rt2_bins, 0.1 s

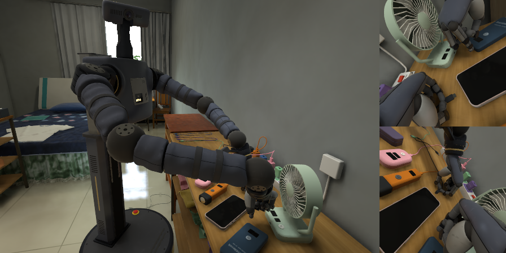R 640 -242 33, 0 0 -100, 24 97 0, 0, tips 21 44 80, 17 47 124, 6 43 75, -10 40 66, -21 34 61. L 637 -99 -4, -5 -11 -99, -88 48 -1, 0, tips 17 -37 107, 19 -51 108, 7 -45 63, -10 -43 56, -22 -42 51. Base. Camera 593 -755 442, -28 92 -28, 95 30 3

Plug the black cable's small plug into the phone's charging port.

0 128 128 128 128 128 128 255 128 128 128 128 128 128 128 128 128 128 128 128 128 128 128 128 128 128 132 132 128 255 128 128 128 128 128 128 128 128 128 128 128 128 128 128 128 128 128 128
